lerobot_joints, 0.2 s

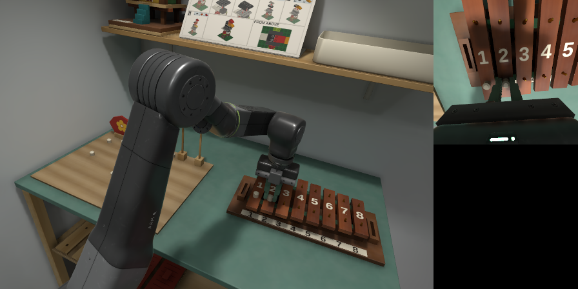R joints 17 34 74 0 72 -20, 546 -210 88, 0 0 -100, 5 -100 0, 16. Torso joints 264. Base. Camera -81 -255 606, 80 30 -51, 40 -91 9
{"j1.pos": 17.0, "j2.pos": 34.2, "j3.pos": 73.7, "j4.pos": 0.4, "j5.pos": 72.2, "j6.pos": -19.7, "grip.pos": 15, "t1.pos": 264.0, "forward.pos": 0.0, "left.pos": 0.0, "turn_left.pos": 0.0}

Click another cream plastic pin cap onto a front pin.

{"j1.pos": 17.0, "j2.pos": 35.0, "j3.pos": 74.4, "j4.pos": 0.4, "j5.pos": 70.8, "j6.pos": -19.7, "grip.pos": 0, "t1.pos": 264.0, "forward.pos": 0.0, "left.pos": 0.0, "turn_left.pos": 0.0}
